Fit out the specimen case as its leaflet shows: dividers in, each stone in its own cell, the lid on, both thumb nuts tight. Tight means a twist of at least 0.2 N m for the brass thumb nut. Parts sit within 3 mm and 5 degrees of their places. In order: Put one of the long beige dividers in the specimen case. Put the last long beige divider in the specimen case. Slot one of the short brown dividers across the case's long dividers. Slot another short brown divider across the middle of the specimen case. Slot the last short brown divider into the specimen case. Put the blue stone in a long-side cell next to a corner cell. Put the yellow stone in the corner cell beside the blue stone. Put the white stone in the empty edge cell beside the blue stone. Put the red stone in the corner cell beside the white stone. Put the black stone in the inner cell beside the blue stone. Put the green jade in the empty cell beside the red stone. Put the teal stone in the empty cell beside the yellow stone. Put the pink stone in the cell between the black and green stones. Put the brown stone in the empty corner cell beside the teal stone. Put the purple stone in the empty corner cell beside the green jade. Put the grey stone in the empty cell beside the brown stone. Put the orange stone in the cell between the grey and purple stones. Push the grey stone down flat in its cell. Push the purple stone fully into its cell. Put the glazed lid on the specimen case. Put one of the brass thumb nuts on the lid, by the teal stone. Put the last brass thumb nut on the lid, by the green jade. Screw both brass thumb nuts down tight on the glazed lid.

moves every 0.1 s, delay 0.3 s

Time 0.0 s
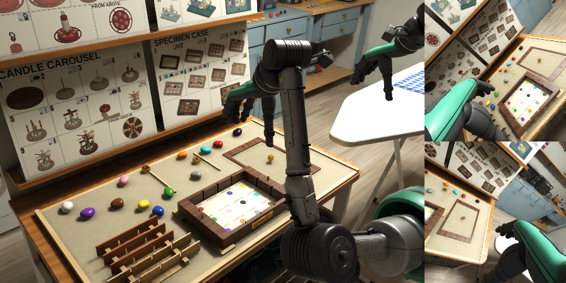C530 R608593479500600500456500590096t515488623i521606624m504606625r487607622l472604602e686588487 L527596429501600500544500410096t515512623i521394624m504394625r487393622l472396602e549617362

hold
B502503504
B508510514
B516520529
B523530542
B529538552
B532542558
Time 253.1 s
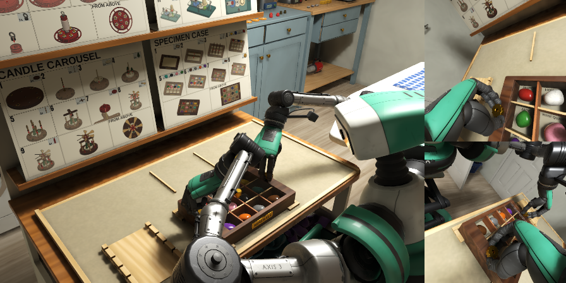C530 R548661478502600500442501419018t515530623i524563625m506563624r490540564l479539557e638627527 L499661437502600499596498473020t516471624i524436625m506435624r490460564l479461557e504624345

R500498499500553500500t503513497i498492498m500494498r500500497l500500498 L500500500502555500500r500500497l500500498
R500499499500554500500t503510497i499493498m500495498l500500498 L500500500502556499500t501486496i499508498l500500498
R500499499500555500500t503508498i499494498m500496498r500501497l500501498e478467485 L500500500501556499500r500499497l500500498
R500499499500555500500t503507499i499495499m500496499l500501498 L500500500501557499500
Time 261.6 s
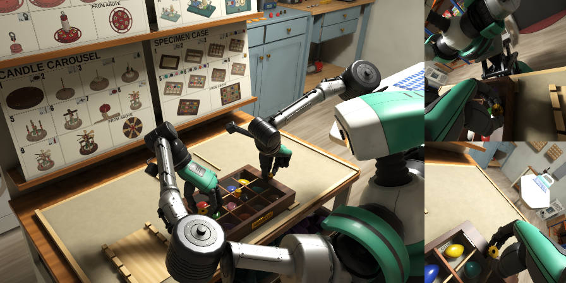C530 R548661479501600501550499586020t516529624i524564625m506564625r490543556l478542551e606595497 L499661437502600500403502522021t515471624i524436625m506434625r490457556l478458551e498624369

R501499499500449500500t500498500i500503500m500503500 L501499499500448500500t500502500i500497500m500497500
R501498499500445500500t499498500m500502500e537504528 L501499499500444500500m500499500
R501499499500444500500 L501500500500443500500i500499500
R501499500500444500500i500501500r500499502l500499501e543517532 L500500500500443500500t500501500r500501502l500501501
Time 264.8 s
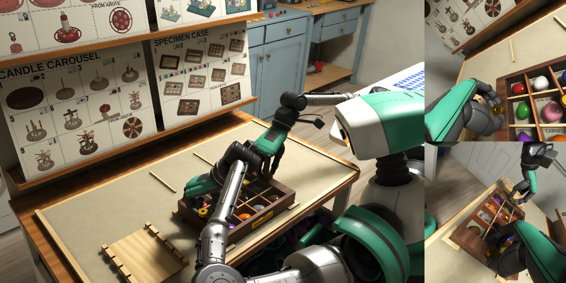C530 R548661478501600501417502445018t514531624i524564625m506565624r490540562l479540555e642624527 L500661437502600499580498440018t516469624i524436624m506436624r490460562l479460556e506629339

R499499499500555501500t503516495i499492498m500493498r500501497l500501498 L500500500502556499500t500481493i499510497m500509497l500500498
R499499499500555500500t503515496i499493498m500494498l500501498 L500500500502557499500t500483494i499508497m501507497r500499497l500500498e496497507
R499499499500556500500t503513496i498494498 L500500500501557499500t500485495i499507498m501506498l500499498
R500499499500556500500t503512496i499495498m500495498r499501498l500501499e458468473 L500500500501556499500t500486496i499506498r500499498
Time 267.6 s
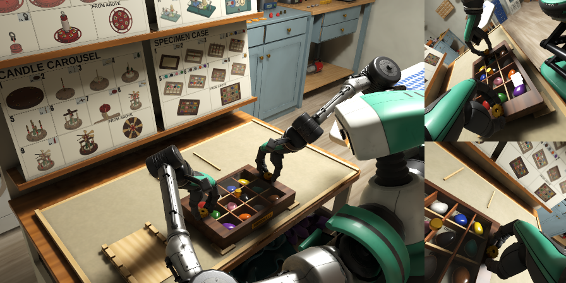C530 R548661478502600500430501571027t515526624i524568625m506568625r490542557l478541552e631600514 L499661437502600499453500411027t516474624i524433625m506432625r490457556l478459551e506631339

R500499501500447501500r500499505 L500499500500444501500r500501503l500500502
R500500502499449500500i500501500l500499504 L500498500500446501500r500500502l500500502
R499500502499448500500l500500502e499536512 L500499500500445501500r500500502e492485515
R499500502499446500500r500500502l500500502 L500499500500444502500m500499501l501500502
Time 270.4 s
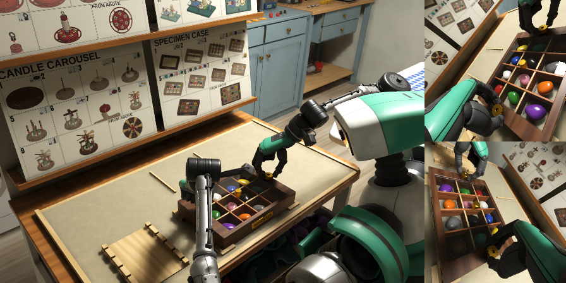C530 R548661478501600499405502532018t513531623i524564625m506564624r490540559l479540554e640610522 L499661437503600499500499400019t515470624i524436625m505436624r490460559l479461553e509634334

R500500499500556499500t505515496m500494498r499501499e454477467 L500499500501557500500t501488497i499506499m500504499l500499499
R500500499500556499500t505514496i499492498 L501499500501557499500t502489498i499505499r500499499
R500500500501556499500i499493498r499502499 L501499500501556499500t502490498r500499499l500499499
R500500500500555498500t504513496m500495498e462497471 L501500500500556500500t502491498m500504499
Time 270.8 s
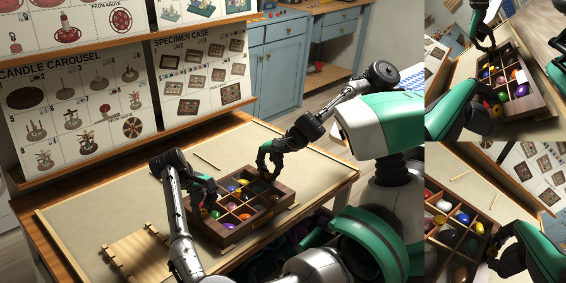C530 R548661478500600499456501590019t514530624i523564625m506564625r490541557l478541551e623599511 L499661437502600500428501430020t514471624i524437625m506436625r490459557l479460552e503628345

R500500500500551498500e471497474 L501499500500552500500t501492498i499503499m501502499r500499499
R501500499500545499500e479493474 L501499500500546500500t501494498m501501499r500499500e494492536
R501500499500529499500t503514496 L500499499500530500500t500495498i499502499r500500501l500500501
R501500499500513499500t503515495i499492498m501495498 Lr500500502l501500502
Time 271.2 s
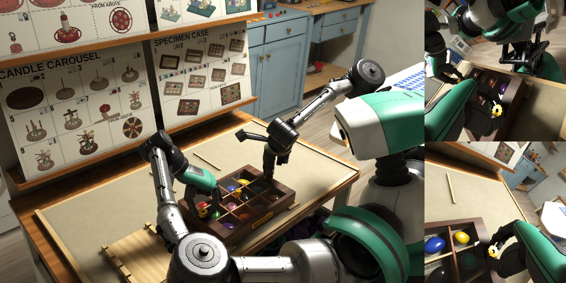C530 R548660478500600500530500595019t515530624i524564625m505564624r490543556l478542551e609596500 L499661437502600500400502501020t515472624i524437625m506437625r490458556l478459551e498625364

Rt503516495m500494498 Lt500491498i500504499m500503499
Rt503518494i498490497m500493497 L501499500t501486496i500507498m500505498
Rt502515496i498491498m500494498 Lt501484496i499508498m499506498
R501500500500495500500t501506498i499496499m500497499 L501499500500496501500t500494498i499503499m500502499
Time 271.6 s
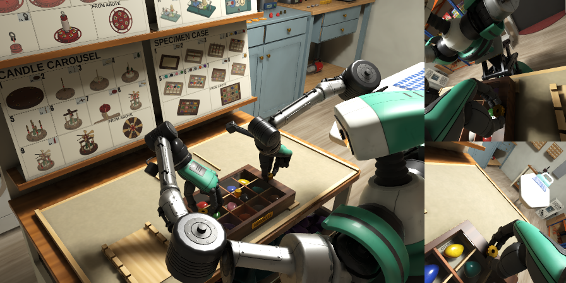C530 R548660478501600500554499584019t516530624i524564625m506564624r490543556l478542551e605595496 L499661437503600500404503527021t515472624i523436625m507436625r490458558l479459552e498624369

R501500500500489500500t500499500i501500500m500501500 L501499499500489501500t500501500i499499500m500499500
R501500499500477500500t500499500i500501500e511495505 L501499499500476500500t500502500i500498500m500498500
R500500499500464500500t500499500i500502500m500502500 L500499500499464500500t501502500i500497500m500498500
R500499499500453500500t500498500i500502500m500503500 L500500500499453500500t501502500i500497500m500497500e507506462
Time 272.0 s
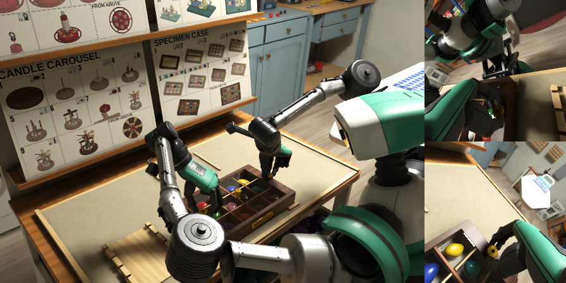C530 R548660478501600500548499588020t516529624i524565625m506564624r490543556l478542551e606595497 L499661437502600500402502520022t515473624i523436625m506436625r490458558l479459553e498624368

R500498500500447500500i500502500 L501500500500446501500
R501498500500445501500e539506530 L501499499500443500500t500501500i500497500m500498500r500501501l500501501
R502499500500444501500 L500499499500442500500m500498500r500500502l500501504
R501499500500444500500t499499501r500499502l501498503e545520533 L500500500500442500500r500503504l500501504
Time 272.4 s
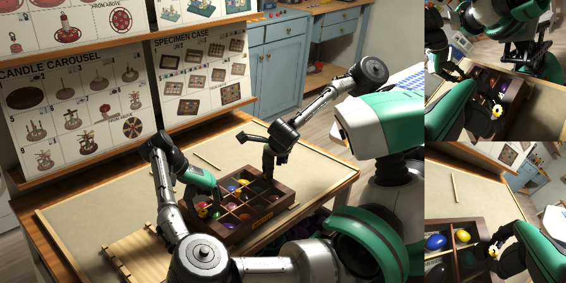C530 R547661478501600500498500600025t516527624i524567625m506567624r490543556l478542551e612594501 L499661437502600499405501469027t516475624i523433625m506433625r490458558l479459553e499626359

R501499500500444500500m501501501r501497504l501497503 L500500500500442501500r500503504
R500499500500444501500t499499500r500498506l500498505e542531528 L500500500500443501500r500502504l500500502
R500498501500444501500 L500499500500443501500l500500502
R501499502500446501500t500499500r500501503l500500503 L501499500500444501500
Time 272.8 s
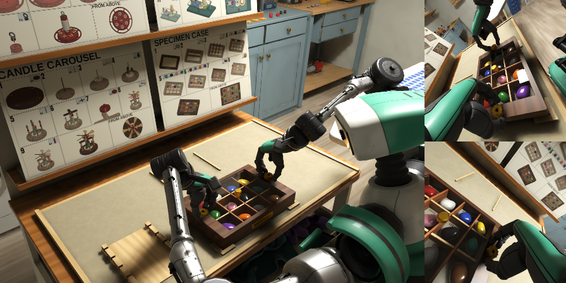C530 R548661478502600500421501561027t515526625i524569626m506568624r490541558l479540553e634602516 L499661437502600499467500405030t516475624i523431625m506431625r490460562l478460557e507633337

R500500502499449500500i500501500r500500502l501501503 L500499500500446501500r500499502
R499500502499448500500r500500502l501500502 L499499500500446501500l500501501e494486511
R499500502499446500500r500500502e490536510 L499499500499445501500
R499499501499445500500r500500502l500500501 L500499500499443501500e484468534
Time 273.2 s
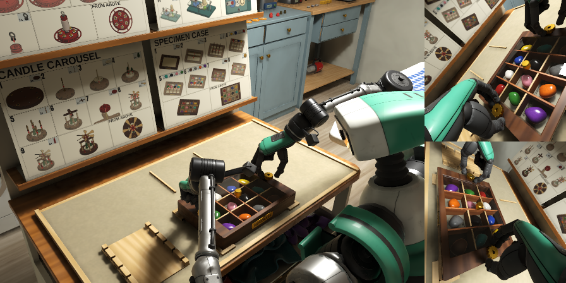C530 R548660478501600502400501496029t515525624i524569626m507569625r490541563l478539557e644612523 L500661437503600499536498407030t516475624i523431625m506431625r490461564l478460558e510635333

R500503501499445499500l500500501 L500501500498442501500
R499499500499445499500e461516496 L499498500498444501500l501500500
R500500499499447499500r500500501 L500499500498446501500
R500499498499461499500 L500499499498460501500
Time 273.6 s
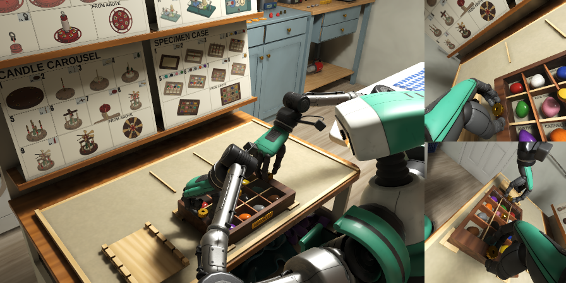C530 R548661479500600502438502421029t515524625i524570626m507569625r490541565l479539559e637627527 L499661437503600501595497469030t516475624i523431625m506431625r490460566l478461559e504623345

R500500499499481499500 L500499500498481501500
hold
L501499499
Rt500501500i500498500 Lt499501500
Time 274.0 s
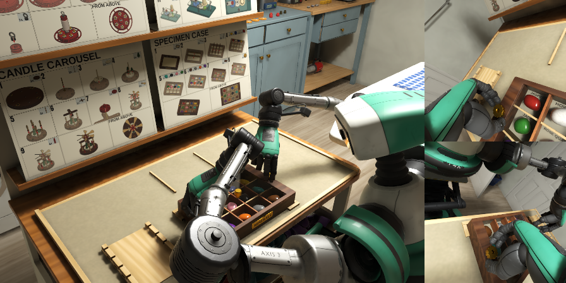C530 R548661478500600500488500401029t515524625i524570626m507569625r490541566l479539559e625631525 L499661437502600500597498524030t516475624i523431625m506431625r490460566l479461559e502615360

R500500500500502499500t500506500i500494500m500495500 L501500500500502500500t499496500i500504500m500504500
R500500500500505499500 L501500501500505500500
R501500500500510500500t500502500i500498500m500499500e511495503 L501500500500510500500i500504500m500504500
R501499499500515500500t501509498i499496499m500497499r500500499l500500499 L501500500500516500500t500499500i500501500m500500501
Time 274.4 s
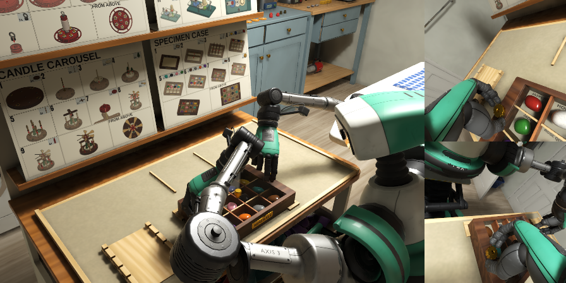C530 R548660478501600500488500401027t515526625i524567626m507568625r490541566l479539559e624631525 L499661437502600500597498523029t515475624i523432625m506431625r490460566l479461559e502615361

R501499499500526500500t502516495i499493497m499494497r500500497l501500497 L500500500500526500500t502486496i499507498m500506498r500500499l500500499
R500499500500538500500t502516495i499492497m499493497 L500500500501538499500t503472489i498514495m499513494r500500497l500500497
R500499500500547501500i499493498m499493498r500500497e536486504 L500500499501547499500t504467486i498517494m499516493e513525455
R500498499500551501500r500500497l501500497 L500499499501553500500t503470488i498514495m499513494r500500497
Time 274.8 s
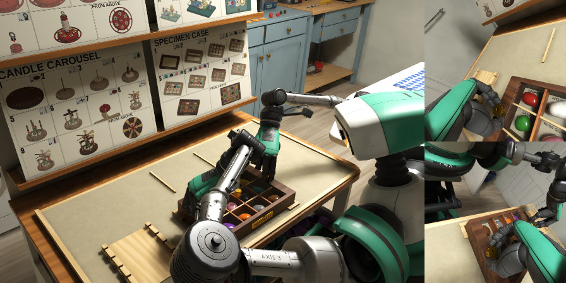C530 R548661478502600500465501406020t515529624i524564625m506565625r490541565l479539558e630629526 L500661437502600499600498500022t515471624i523435625m506435625r490460566l479461559e502618355

R500498499500553501500t501515496i498492498m500493498 L500499499501555500500i498515495m500513494r500500497l501499498
R500499499500553500500r500500497 L500500500501555500500t501474490i498514496m500512495l501499498
R500498499499553500500t501513496i499493498m500495498r500500497l500500498e506471492 L500500500501554499500t500479492i499512496m501510496r500500497l501499498
R500499499499553500500t501512497i499494499l500500498 L500500500502554499500t500482494i499510497m500508497r500500497l500500498
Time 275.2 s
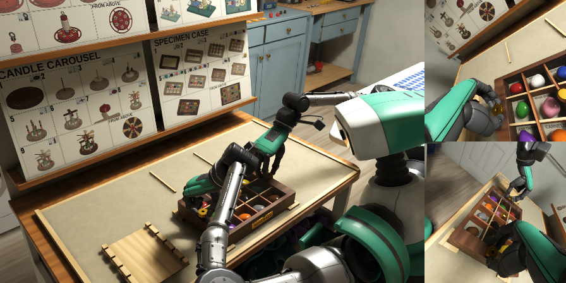C530 R548661478501600501418501443019t515530624i524564625m506564625r490540562l479539555e641625527 L500661437502600499581498442018t516469623i523436625m505436624r490460562l479461556e506626342

R500499499500553500500t501509498i499495499m500497499r500501497l500501498 L500500500502554499500t500486496i499507498m500506498l500500498
R500499499500554500500i499496499e470467481 L501500500501555499500t500487496i499506498m500505498r499499497l500500498
R500499499500555500500t502507498l500501499 L501500500501556500500t500488496l500499498e489489519
R500500499500556499500t502506499i500497499m500497499r499502500l500501500 L501500500501557500500i500505499
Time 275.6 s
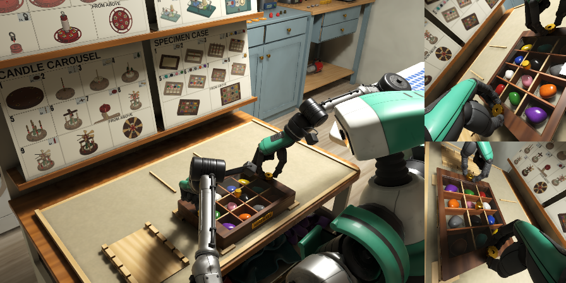C530 R548661478501600500403501524019t514530624i524564626m506565625r490540558l479539553e641611522 L499661437502600499508499400019t515470624i523436625m506436625r491460559l479460553e510634333

R500500499500556499500t503505499 L501499500501557499500t500486496r500499499l500499499
R500500500500556499500r500501501l500500501e455482467 L501499501501557499500t501482495i499508498m500507498r500498499e481485541
R501500500500556499500r500500501l500500501 L501499501501557499500t501481494
R501500499500556498500r500499501l500500501e461493469 L501499500501557500500
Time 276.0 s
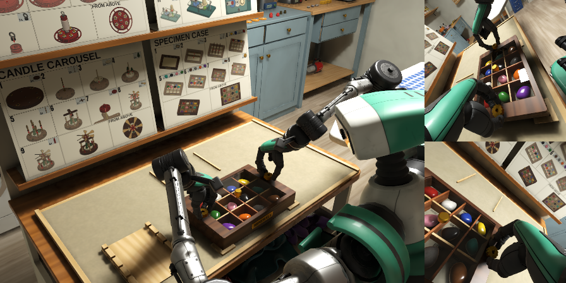C530 R548661478500600499449501586020t514529624i524564625m506565625r490542557l479541552e625599513 L499661437502600499434501425019t515471624i524437625m506436624r490459557l478459551e504629344

R501500499500553498500 L501499501500554500500t500483495i499506498
R501500499500548498500t502507498i499497499e474498476 L502499501500549500500t499485496m500505498e493491540
R501501499500536498500e484494478 L502499500500537500500t498486496i499506498m500504498
R501500499500519499500t502508498r500501500 L502498500499519501500t496487496i499505498
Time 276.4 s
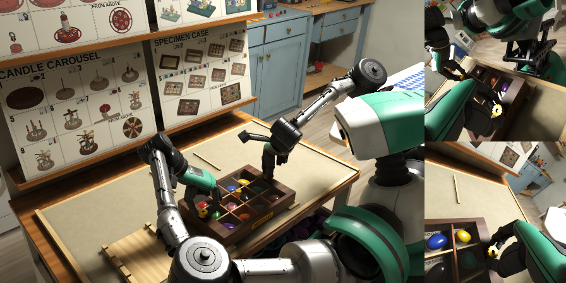C530 R547660479500600500523500597020t515529625i524564625m506565625r490542558l478541553e610596501 L499661437503600501400503494019t516470624i524437625m506437625r490457556l478458551e498625362

Rt502510498i499495499m500496499r500501499l501500499 L502499499499506501500t495488496m501502499
Rt502513497i499493499m500494498r500501498 Lt494488496
Ri499493498l500501498 Lt494485496i500506499
Rt502512497 Lt494482494i499507498m500504498
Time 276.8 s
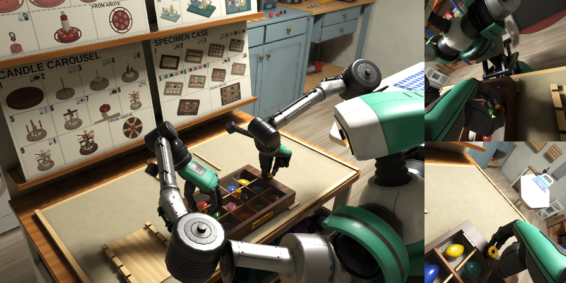C530 R547660479501600501554499584020t515529624i524564625m506565625r490542558l478541553e605594496 L499661437503600500404503527019t518471624i523436625m506437624r490457556l478458551e498623370

Rt502509498i499495499m500496499r500501499 L501499500500500500500t495481494i499508498m500505498
hold
Lt495481494
Ri498495498m500496498
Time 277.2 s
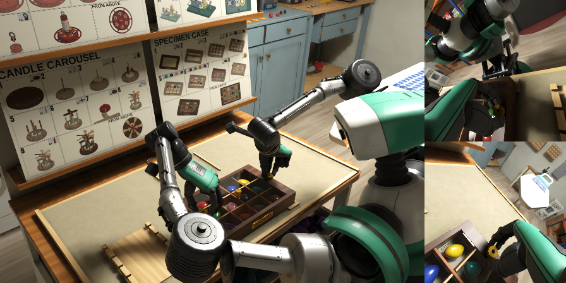C530 R547660478501600501554499584019t515530624i524564625m506565625r490543557l478542551e605594496 L499661437503600500404503527019t517471624i523436625m506437624r490457556l478458551e498623370

Rt502508498 Lt495483494i499507498
R501500499500497500500t501504499i499498499m500498499 L502499500499497501500t497492498i500503499m500502499
R501500499500491500500t500499500i501500500m500500501 L502499499499491502500t500501500i500499500m500499500
R501499499499478500500i501501501m500501501 L502499499499478502500t500501500
R501499500499464500500t499498500i500501500m500502500 L501499499499465501500t500501500i500498500m500498500
R501499500500457501500t500498500i500502500m500503500e524497517 L501499499499457500500t500501500i500497500m500497500e507505464
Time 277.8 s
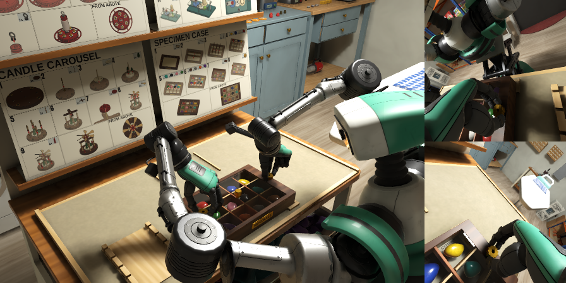C530 R548660478501600501551499586020t515529624i524565625m506565625r490543556l478542551e605594496 L499661437503600500403503523020t517471624i524436625m506437625r490457556l478458551e498623369

R501499499501455501500t500496500i500504500m500504500 L501500499500454500500t501503500i500496500m500496500
R501498499501455501500t500495500i500505500m500504500r500498503l501498502 L501500499500454501500
R501499500500455500500t500496500r500499503l500499503e532507525 L500499499500454501500i500498500m500498500
R500499501500455500500t500498500r500498506l501498506 L500499500500454500500t499501500i500498500m500498500r500502502l500501502
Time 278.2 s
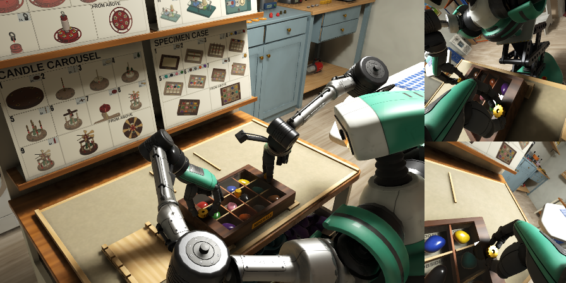C530 R548661478501600500495500600026t515526624i525568626m506568626r490543556l478542551e615594503 L500661437502600500406502466027t517475624i524433625m506433625r490457556l478458551e500626356

R500499500500455500500i499500500r500499503l500499504 L500500500500454500500t498500500m500498500r500502506l501503503
R501499500500455501500r500500502e536522526 L500500499500454500500r500500505l501502505
R501499501500455501500r500500502l500500502 L500499499500455501500t498500500m500499501r500500503l500501503
R501499501500454500500 L501499500499453501500r500500502l500500502
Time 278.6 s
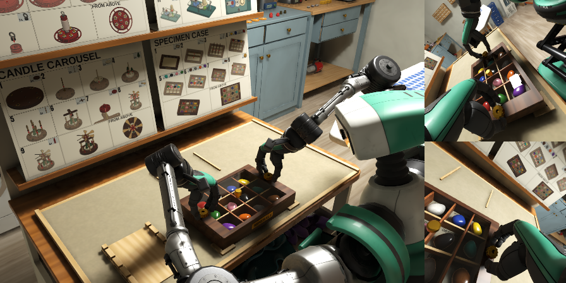C530 R548660478501600501442500581033t515523624i524571626m506571626r490541561l478540555e625596510 L500661437502600500439501421031t517477624i524430625m506431625r490459557l478459552e504629344

R500500501500452500500r500500502e529528518 L501500500499451500500r500500502l500500502
R499500502499464501500r500500502l501500502 L500500500500463500500r500500502
L500499500501483501500r500500502
R500499500499496500500 Lr500500502l500500502
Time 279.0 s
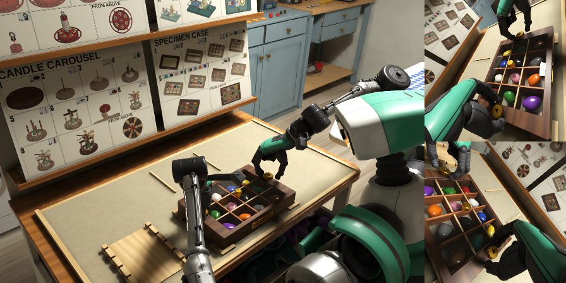C530 R548661478502600501402501519033t515523624i523571626m506571626r490541564l478539558e642609522 L500661437502600499510499400032t515477624i524430625m506430626r490459562l478461556e510634333

Rr500499501 L500500499500500500500r500500502
hold
L500500500r500501501l501500501
hold
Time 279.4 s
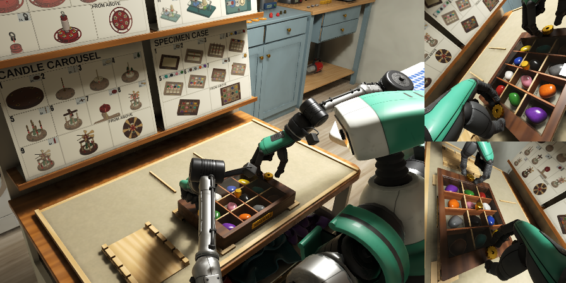C530 R548660478501600501400501504033t515523624i523571626m506571626r490541565l479539560e645612523 L500661437502600500525500403032t515477624i524430625m506430626r490459565l478461559e510634332

R500501500500504500500t500504500i500495500m500496500 L500500500500503500500t500496500i500503500m500505500
R501502500500515499500t500510500i500489500m500490500 L500500499500512500500t500491500i500509500m500510500
R502503501501521499500t500503499i500497499m500498499 L500500498500518500500t500489500i500511500m500511500
R501502500501515500500t501514496i499493497m500493497r500500499l500500499 L500500499500513500500t500496500i500505500m500503499
Rt503527490i498486495m499488494r500500497l500500497 L500500499t500497499i500501499m500504498
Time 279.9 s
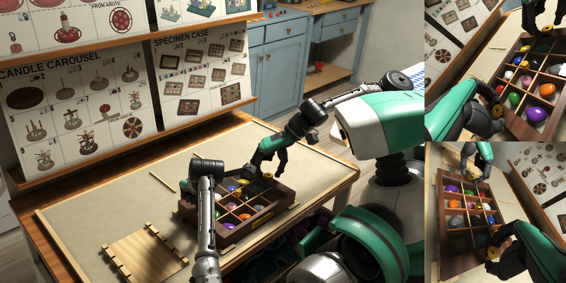C530 R548661478501600500400501509029t515524625i523568626m506569626r490540566l479539560e644611522 L500661437502600500521500402029t515475624i524431625m506432626r490460566l479461560e510635332

Rt505539481i497479492m499481491 Lt501481493i498509496m499511494r500500498l500500498
Rr500500497 Lt503466485i497516494m499518491r500500497
Rt505537481i497478492m500482492r500500497l501501498 Lt505460480i497521492m499522489l501500497
Rl501501498 Lr500500497
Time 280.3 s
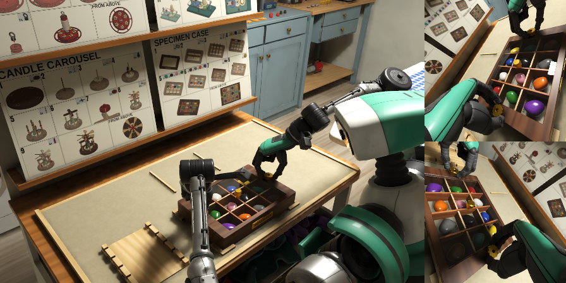C530 R548662479501600501404501526018t515531623i524565625m506564624r490540564l479539558e642609521 L499661437502600500507500400021t516471625i524435625m506435626r490460566l479461560e510635333

Rr500500497l501501498 Lm499523489r500500497l501499497
Rr500500497l500500498
Lr500500497l500500498
Rt505537481r500501497l500500498 Lm498522489l500500498
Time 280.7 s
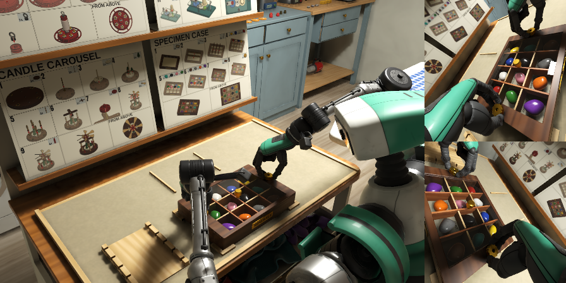C530 R548662479501600501403501526017t515532623i526564625m507564624r490540561l479540555e642609521 L499661437502600500507500400017t515469624i525437625m507436625r490460562l479461556e510635333

Lt505462481r500499497l500500498
hold
R500499500500502500500r499501499l500501499 Lt505464482i495518493m498521490l500499498
R500500500500508500500 Lr499499498
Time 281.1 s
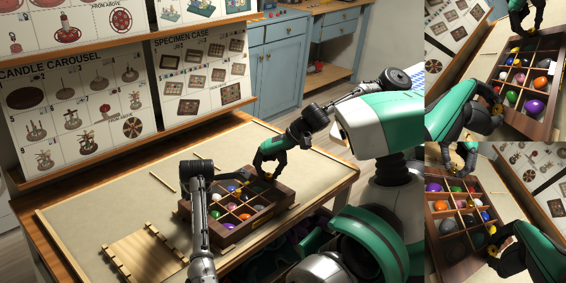C530 R548661479501600501403501526017t515532623i526564625m508564624r490541558l479540553e642609521 L499661437502600500507500400017t516469624i526437625m507436625r490460559l479460553e510635333

R500500500500514500500
R500500500500518500500t507537481r500502499l500501499e489487492
R500500500500518500500 Lt505463482r500498499l500499500
R501500500500518500500
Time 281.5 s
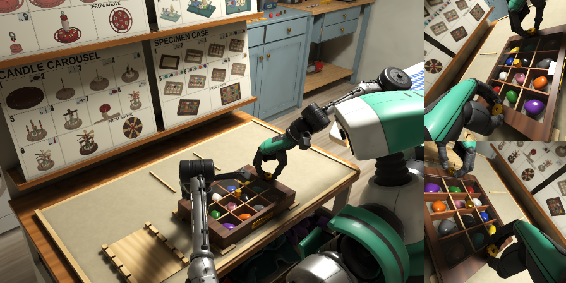C530 R548661479501600501406501533017t513532623i526563625m508564624r490542556l478541552e640607520 L499661437502600500507500400018t515469624i524437625m506436625r490459557l479459551e510635333

R501500500500518500500t510537481m497481491
R500500500500518499500
R500500500500518499500e485488488
R500500501500518500500
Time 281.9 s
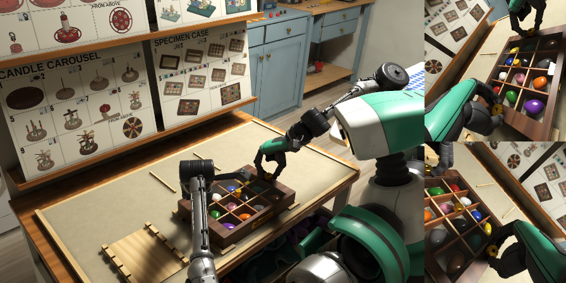C530 R548661479501600501417500556016t512532623i526563625m508565625r490543556l478542551e635603517 L499661437502600500507500400017t515469624i524437625m506436625r490457556l478458551e510634333

R501500501500519500500t511537481
R501500501500519500500
R500500500501517500500
R500500500500512499500
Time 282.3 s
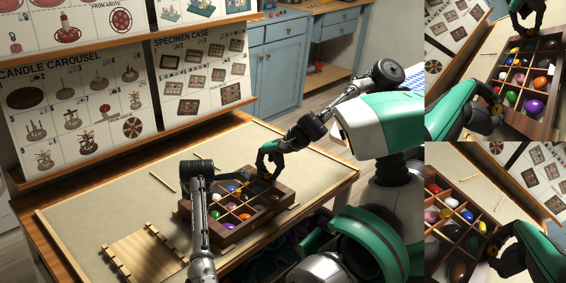C530 R548661479501600500434500576016t513532623i526563625m505563624r490543556l478542551e629598513 L499661437502600500507500400017t515469624i524437625m506436626r490457556l478458551e510635333

R500500501500508499500i494479491m500483492
R501500501500507500500
R501500501500506500500
R501500501500506500500t512538480
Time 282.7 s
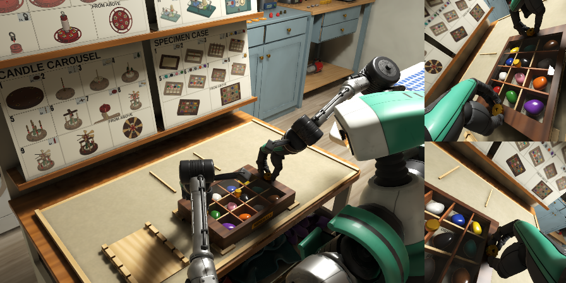C530 R548661479501600501451500587016t513532623i526563625m505563624r490543556l478542551e624597510 L499661437502600500506500400017t515469624i524437625m506436625r490457556l478458551e510635333

R501501501500508500500
R501501501500513499500e491494491
R501501501500515499500
R501501501500512500500
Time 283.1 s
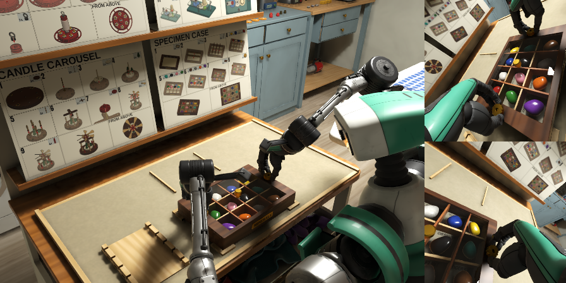C530 R548661478501600501459500591016t513532623i524563625m505563624r490543556l478542551e622596509 L499661437502600500507500400017t515469624i524437625m506436625r490457556l478458551e510635333

R501501501500509500500 Lt505464482i497520492
R501501501500507499500
R501500501500507499500
R501501501500507500500
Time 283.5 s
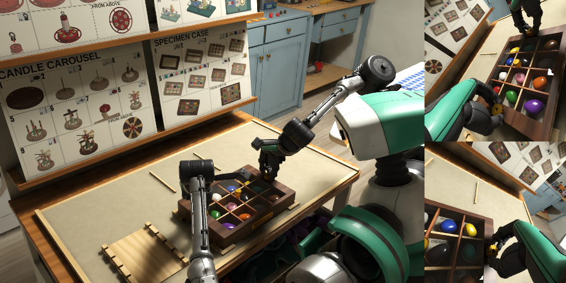C530 R548661478501600501474499597016t513532623i524563625m505563624r490543556l478542551e619595506 L499661437502600500506500400017t515469624i524437625m506436625r490457556l478458551e510635333

R501501501500507500500
R501501501500507500500
R501501501500507500500t515538480i496477490
R502501501500506499500
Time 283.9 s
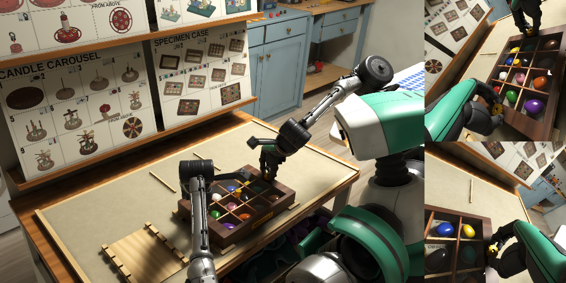C530 R548661478501600501484499599016t511532623i524563625m505563624r490543556l478542551e617594504 L499661437502600500507500400017t516468624i525437625m506436625r490457556l478458551e510635333

R501501501500506499500
R500500501500507500500
R500500501500508500500t515537480i492477489m501486493
R500501501499513500500
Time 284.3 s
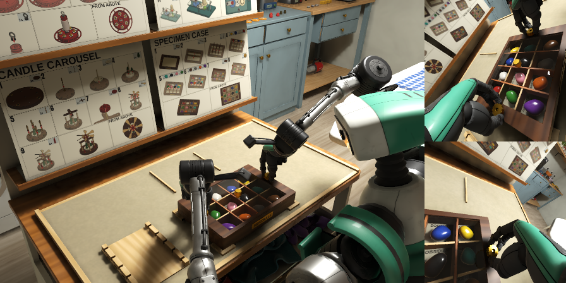C530 R548661478501600501491499600014t512532623i527562625m505562624r490543556l478542551e615594504 L499661436502600500507500400017t515468624i525437625m506436626r490457556l478458551e510635333

R500501501499517500500t517536481
R499501501500518500500t517538480i495476490e490499491
R499501501500518500500
R499501500500519500500
